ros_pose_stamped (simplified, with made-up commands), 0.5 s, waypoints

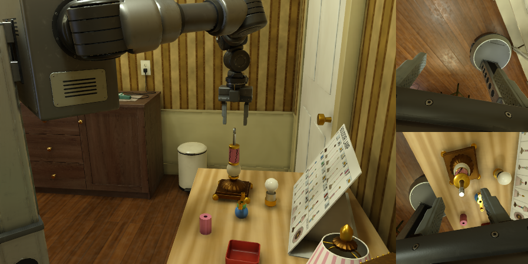R 591 -70 1040, 0 0 -100, 66 -75 0, 60. L 333 477 1273, 0 0 -100, 0 -100 0, 110. Base. Camera -174 -912 1364, 56 77 -31, 81 -59 -1
right_pose: {position: {x: 0.5906, y: -0.0696, z: 1.0400}, orientation: {x: -0.936, y: -0.352, z: 0.002, w: 0.000}}
right_gripper: {position: 0.0597}
left_pose: {position: {x: 0.3326, y: 0.4766, z: 1.2734}, orientation: {x: 1.000, y: 0.000, z: 0.000, w: 0.000}}
left_gripper: {position: 0.1100}
base: {forward: 0.0000, left: 0.0000, turn_left: 0.000}

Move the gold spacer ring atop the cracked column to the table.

right_pose: {position: {x: 0.5907, y: -0.0692, z: 0.9551}, orientation: {x: -0.937, y: -0.351, z: 0.000, w: 0.000}}
left_pose: {position: {x: 0.3325, y: 0.4771, z: 1.2732}, orientation: {x: 1.000, y: 0.000, z: 0.000, w: 0.000}}
